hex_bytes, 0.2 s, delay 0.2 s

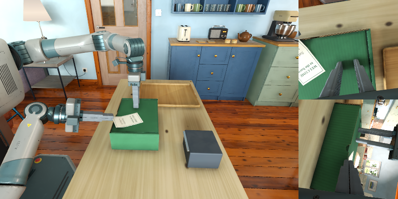R -160 402 551, 93 24 27, 23 -97 10, 0. L -58 401 664, 0 100 0, 3 0 100, 30. Base. Camera 497, 0 50 87, 100 -1 0

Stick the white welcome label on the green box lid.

7FD82F8008B07FD7E2FFF800800800800800800C3B800800800
